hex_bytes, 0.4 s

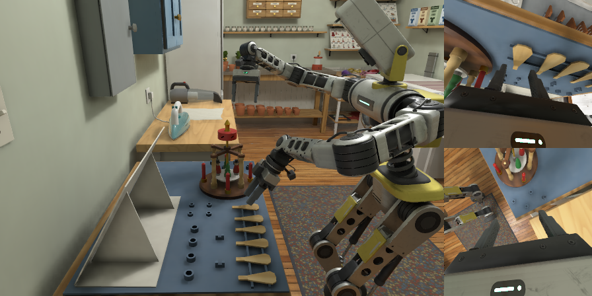R 95 265 1280, -8 94 -33, -97 0 25, 83. L 88 507 883, -55 83 -3, 7 1 -100, 46. Base. Camera 562, 0 35 94, 100 0 0

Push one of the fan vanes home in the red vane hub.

8008008008008008003EE7FA7EA8288347C189093C800800800
